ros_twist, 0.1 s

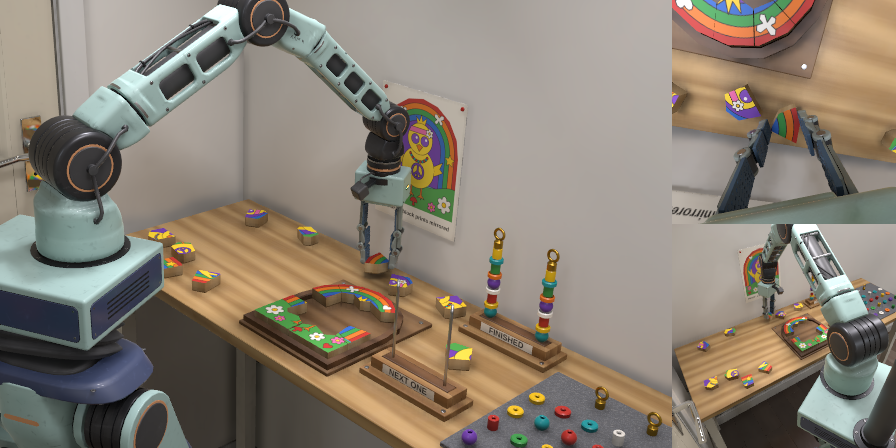R 535 -331 52, 6 0 -100, -1 100 0, 44. Base. Camera -1116 -807 848, 87 30 -39, 34 -94 4

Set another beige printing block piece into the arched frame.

twist: {linear: {x: -0.038, y: -0.018, z: 0.092}, angular: {x: -0.01, y: -0.01, z: -1.02}}
gripper: {position: 0.038}
cmd_vel: {linear: {x: 0.000, y: 0.000}, angular: {z: 0.00}}
